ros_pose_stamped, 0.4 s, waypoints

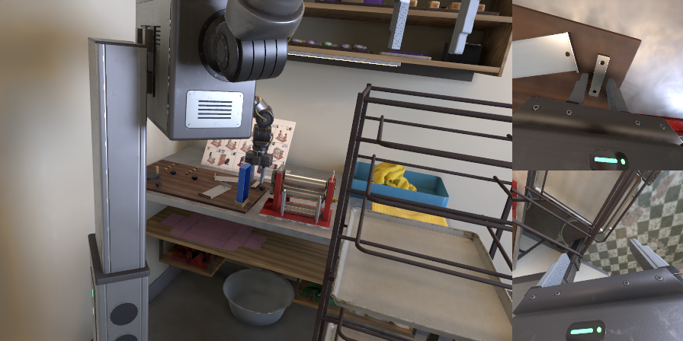R 300 -414 1450, 0 0 -100, 0 -100 0, 110. L 527 493 863, 0 0 -100, 69 -72 0, 34. Base. Camera -225 -862 1423, 46 83 -32, 89 -45 10
right_pose: {position: {x: 0.2999, y: -0.4143, z: 1.4503}, orientation: {x: -1.000, y: 0.000, z: 0.000, w: 0.000}}
right_gripper: {position: 0.1100}
left_pose: {position: {x: 0.5265, y: 0.4934, z: 0.8629}, orientation: {x: -0.927, y: -0.374, z: 0.002, w: 0.001}}
left_gripper: {position: 0.0342}
base: {forward: 0.0000, left: 0.0000, turn_left: 0.000}

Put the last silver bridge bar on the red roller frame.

right_pose: {position: {x: 0.3002, y: -0.4140, z: 1.4504}, orientation: {x: -1.000, y: 0.000, z: 0.000, w: 0.000}}
left_pose: {position: {x: 0.5259, y: 0.4925, z: 0.8469}, orientation: {x: -0.927, y: -0.374, z: -0.002, w: 0.003}}
base: {forward: 0.0000, left: 0.0001, turn_left: 0.000}
